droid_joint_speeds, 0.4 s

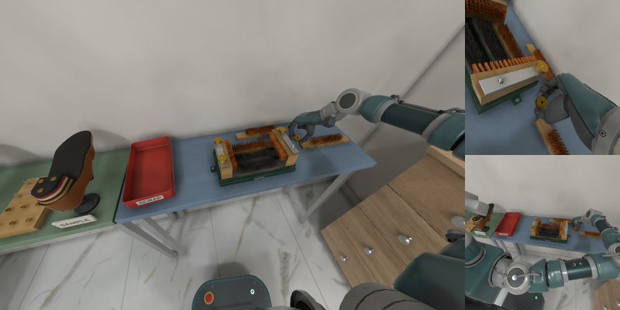R joints 114 69 -124 89 118 -45 -31, 573 -328 870, 0 1 -100, 78 63 0, 22, tips 15 28 124, 24 64 125, 6 66 125, -10 43 56, -22 42 51. Torso joints 580. Base. Camera 131 -13 1300, 66 -7 -75, -11 -99 0

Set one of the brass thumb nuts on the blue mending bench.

[-0.28, -0.03, 0.01, -0.04, -0.01, 0.25, -0.02, 0.93, 0.000, 0.000, 0.000, 0.000, 0.000, 0.000, 0.000, 0.000, 0.000, 0.000, 0.000, 0.000, 0.000, 0.000, 0.000, 0.000, 0.000, 0.000, 0.000]
